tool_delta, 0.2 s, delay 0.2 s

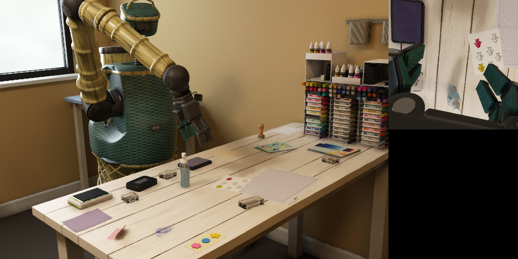R -2 390 1449, 27 95 17, 56 -1 -83, 93. Base. Camera 542, -1 24 97, 100 3 0

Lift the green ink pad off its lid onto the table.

R401486468502490494501 B500500500
